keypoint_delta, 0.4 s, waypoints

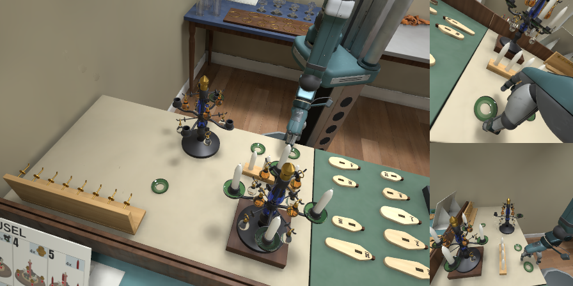R 356 730 689, 14 99 -10, -57 0 -82, 49, tips 15 4 125, 15 91 126, 6 44 74. Base. Camera 785, 6 73 68, 100 -8 0

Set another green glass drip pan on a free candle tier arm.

R507540495502500503498500495t500500500i500500500m500500499 B500500500
